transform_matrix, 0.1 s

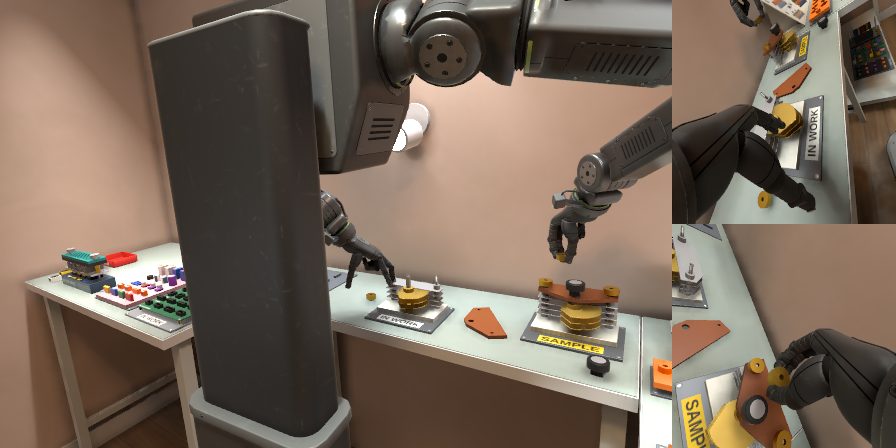R 431 -328 163, 0 0 -100, 85 53 0, 19, tips 14 23 104, 20 54 105, 6 55 105, -9 36 47, -18 35 43. L 324 60 92, 0 0 -100, -53 85 0, 81, tips 12 10 103, 20 -88 105, 5 -89 106, -8 -34 55, -18 -33 50. Base. Camera -468 -364 425, 83 53 -20, 52 -85 -8
right matrix: -0.526 0.850 0.002 0.431 0.850 0.526 0.002 -0.328 0.001 0.002 -1.000 0.163; gripper: 0.019; thumb: 0.014 0.023 0.104; index: 0.020 0.054 0.105; middle: 0.006 0.055 0.105; ring: -0.009 0.036 0.047; little: -0.018 0.035 0.043
left matrix: -0.849 -0.529 0.002 0.324 -0.529 0.849 0.001 0.060 -0.002 0.000 -1.000 0.092; gripper: 0.081; thumb: 0.012 0.010 0.103; index: 0.020 -0.088 0.105; middle: 0.005 -0.089 0.106; ring: -0.008 -0.034 0.055; little: -0.018 -0.033 0.050
base: 0.000 0.000 0.000

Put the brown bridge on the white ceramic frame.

right matrix: -0.526 0.850 0.002 0.431 0.850 0.526 0.003 -0.328 0.001 0.003 -1.000 0.163; gripper: 0.004; thumb: 0.015 0.036 0.100; index: 0.019 0.048 0.103; middle: 0.005 0.049 0.103; ring: -0.009 0.035 0.047; little: -0.018 0.035 0.042
left matrix: -0.849 -0.529 0.002 0.323 -0.529 0.849 0.002 0.055 -0.003 0.001 -1.000 0.094; thumb: 0.012 0.011 0.103; index: 0.020 -0.089 0.105; middle: 0.005 -0.090 0.106; little: -0.018 -0.032 0.050
